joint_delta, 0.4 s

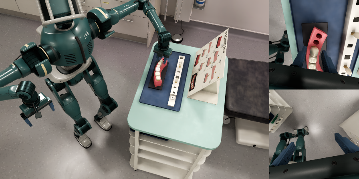R joints 152 86 -126 127 -70 109 -137, 297 -358 1113, 0 0 -100, 0 -100 0, 110. L joints 102 93 -115 112 -95 79 -55, 338 458 914, -1 0 -100, 96 27 -1, 41. Torso joints 415. Base. Camera 1002 -447 2122, -41 41 -81, 69 72 1

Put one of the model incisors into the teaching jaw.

L510455542379543539479503 B500500500
